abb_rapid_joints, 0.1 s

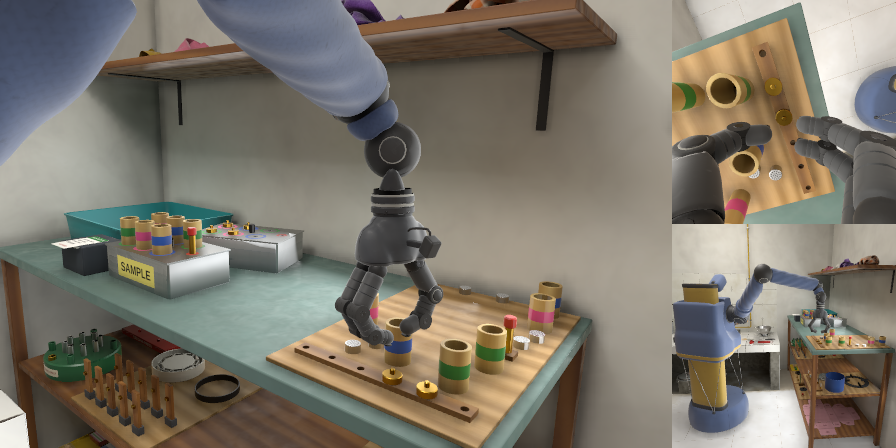R joints 45 147 -69 102 -78 31 -36, -6 -920 84, -7 -1 -100, 0 100 -1, 27, tips 0 -26 159, 15 24 160, -15 24 160. Torso joints 390. Base. Camera -521 -526 372, 85 -49 -19, -49 -87 2
MoveAbsJ [45.2,147.1,-69.0,101.8,-78.2,31.0,-35.6], vmax, fine, tool0;
g_MoveTo 27.3;
Set_thumb [0.0,-25.8,158.7];
Set_index [15.2,23.7,159.9];
Set_middle [-15.2,24.3,160.2];
Set_torso [390.1];
Set_base [0.0,0.0,0.0];

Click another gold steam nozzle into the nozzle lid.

MoveAbsJ [49.6,147.0,-70.8,102.7,-76.8,29.7,-38.3], vmax, fine, tool0;
g_MoveTo 27.4;
Set_thumb [0.0,-26.1,158.5];
Set_index [15.2,23.9,159.8];
Set_middle [-15.2,24.5,160.1];
Set_base [0.0,0.0,0.1];
